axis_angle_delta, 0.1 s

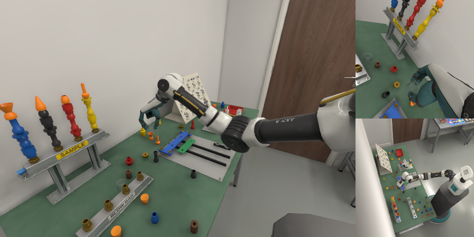R 573 -456 159, -1 1 -100, 99 16 -1, 25, tips 15 28 124, 24 68 125, 6 67 124, -10 42 56, -22 42 51. Base. Camera 267 108 510, 27 -85 -44, -96 -30 -1

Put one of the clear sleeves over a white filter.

position: -1.8 -4.3 1.7; rotation: 0.15 0.00 0.99 2.2; gripper: 1.0; thumb: 0.1 1.4 -0.4; index: -0.1 -0.7 -0.2; middle: 0.0 -0.6 -0.2; ring: 0.0 0.0 0.1; little: 0.1 0.0 0.0
base: 0.0 0.0 0.0
